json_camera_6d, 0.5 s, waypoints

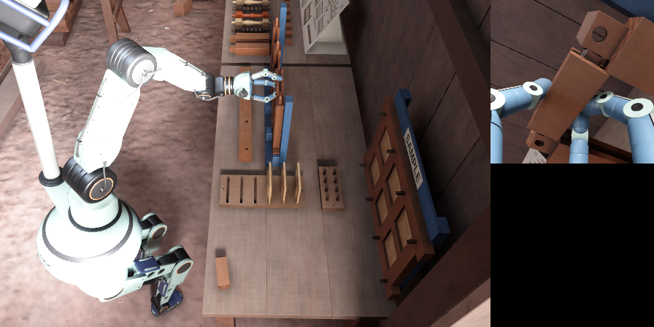R 111 -262 1432, 100 -1 -4, 4 53 85, 24, tips 0 -30 145, 6 14 140, -6 14 140. Base. Camera 1289, 0 -59 -81
{"arm": {"position": [0.111, -0.262, 1.432], "rotation": [-0.015, 0.847, -0.531, 0.041, 0.531, 0.846], "gripper": 0.024, "thumb": [0.000, -0.030, 0.145], "index": [0.006, 0.014, 0.140], "middle": [-0.006, 0.014, 0.140]}, "base": [0.000, 0.000, 0.000]}

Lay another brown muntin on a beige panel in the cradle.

{"arm": {"position": [0.111, -0.254, 1.443], "rotation": [-0.015, 0.805, -0.593, 0.040, 0.593, 0.804], "gripper": 0.010, "thumb": [0.000, 0.001, 0.130], "index": [-0.011, -0.006, 0.124], "middle": [0.012, -0.006, 0.123]}, "base": [0.000, 0.000, 0.000]}
